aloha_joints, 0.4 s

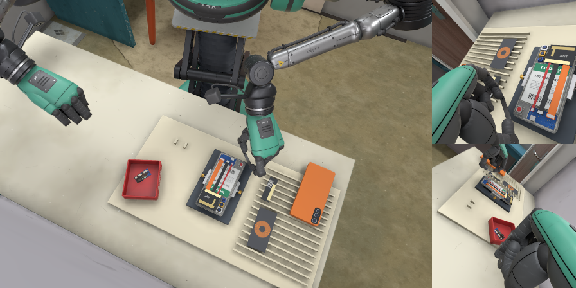R joints 88 64 -57 95 119 -74 -44, 536 -207 129, 5 19 -98, 27 94 20, 0, tips 21 44 80, 18 47 124, 6 44 74, -10 40 67, -23 39 60. L joints 136 49 -121 119 67 -75 109, 544 170 52, 8 -13 -99, -85 -53 0, 20, tips 17 -22 107, 17 -69 108, 6 -44 69, -10 -41 61, -22 -40 55. Torso joints 166. Base. Camera 836 132 720, -43 -6 -90, -18 98 2
[2.371, 0.849, -2.112, 2.085, 1.167, -1.303, 1.898, 0.20, 0.017, -0.022, 0.107, 0.017, -0.069, 0.108, 0.006, -0.044, 0.069, -0.010, -0.041, 0.061, -0.022, -0.040, 0.055, 1.538, 1.109, -0.998, 1.662, 2.069, -1.294, -0.768, 0.00, 0.021, 0.044, 0.080, 0.018, 0.047, 0.124, 0.006, 0.044, 0.074, -0.010, 0.040, 0.067, -0.023, 0.039, 0.060, 0.166, 0.000, 0.000, 0.000]

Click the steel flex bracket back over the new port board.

[2.305, 0.547, -2.043, 1.887, 1.352, -1.622, 2.375, 0.17, 0.017, -0.024, 0.106, 0.017, -0.066, 0.107, 0.006, -0.044, 0.069, -0.010, -0.041, 0.061, -0.021, -0.040, 0.055, 1.540, 1.110, -0.997, 1.663, 2.070, -1.295, -0.766, 0.00, 0.021, 0.044, 0.081, 0.017, 0.048, 0.125, 0.006, 0.044, 0.074, -0.010, 0.040, 0.067, -0.022, 0.039, 0.060, 0.165, 0.000, 0.000, 0.000]
